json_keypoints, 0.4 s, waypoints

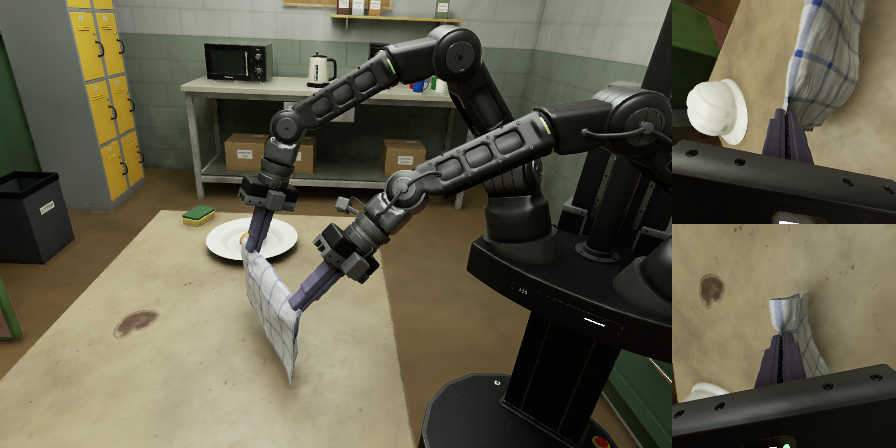R 536 -529 180, 31 -9 -94, -90 28 -33, 2. L 597 -317 180, 61 -34 -72, -69 21 -69, 2. Camera 977 112 618, -66 -61 -44, -69 72 4
{"right": {"points": [498.2, -518.1, 293.7, 545.9, -532.5, 184.0, 526.0, -526.3, 176.7]}, "left": {"points": [523.1, -276.6, 265.6, 588.9, -314.7, 172.2, 604.2, -319.4, 187.5]}}

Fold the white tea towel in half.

{"right": {"points": [483.4, -508.8, 293.6, 526.2, -534.1, 183.9, 510.0, -524.5, 177.2]}, "left": {"points": [565.0, -279.3, 261.9, 622.3, -334.3, 171.4, 634.3, -341.7, 185.7]}}
